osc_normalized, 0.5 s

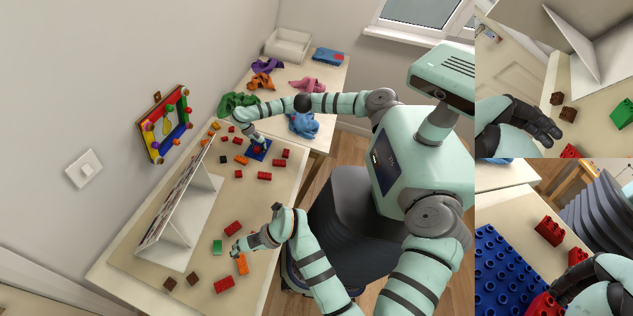R 496 -259 36, -2 -1 -100, -96 28 2, 26, tips 13 20 104, 17 59 105, 3 59 105. L 503 284 159, 0 0 -100, -93 -37 0, 41, tips 13 -12 105, 18 -66 106, 4 -67 105. Base. Camera 539 528 868, 4 -65 -76, -99 -14 6

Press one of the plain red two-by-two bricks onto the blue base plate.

[-0.003, 0.001, -0.065, 0.000, 0.000, 0.000, 0.72, 0.000, 0.000, 0.000, 0.000, 0.000, 0.000, 0.000, 0.000, 0.000, -0.002, 0.002, 0.001, 0.000, 0.000, 0.000, -0.02, 0.000, 0.000, 0.000, 0.000, 0.000, 0.000, 0.000, 0.000, 0.000, 0.000, 0.000, 0.000]
